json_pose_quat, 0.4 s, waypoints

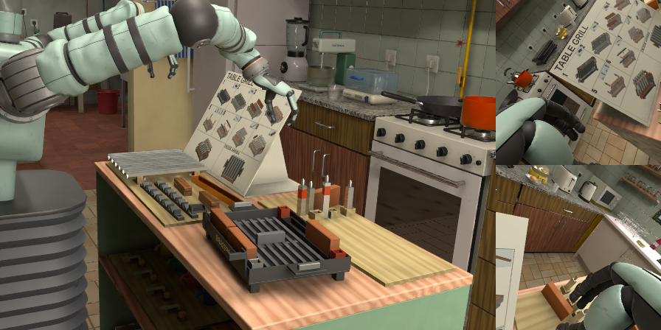R 614 -189 1083, 17 8 -98, 55 -84 3, 29, tips 12 19 105, 18 60 106, 4 60 106. L 509 371 1117, 0 -1 -100, -90 44 0, 40, tips 13 -13 104, 18 -65 105, 3 -66 105. Base. Camera -73 -1350 1340, 44 86 -27, 89 -45 4
{"right": {"position": [0.614, -0.189, 1.083], "rotation": [0.014, -0.954, -0.286, -0.091], "gripper": 0.029, "thumb": [0.012, 0.019, 0.105], "index": [0.018, 0.060, 0.106], "middle": [0.004, 0.060, 0.106]}, "left": {"position": [0.509, 0.371, 1.117], "rotation": [0.002, 0.531, -0.847, 0.003], "gripper": 0.040, "thumb": [0.013, -0.013, 0.104], "index": [0.018, -0.065, 0.105], "middle": [0.003, -0.066, 0.105]}, "base": [0.000, 0.000, 0.000]}

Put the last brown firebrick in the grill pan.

{"right": {"position": [0.673, -0.274, 1.033], "rotation": [0.017, -0.981, -0.160, -0.109], "thumb": [0.013, 0.019, 0.105], "middle": [0.004, 0.060, 0.105]}}
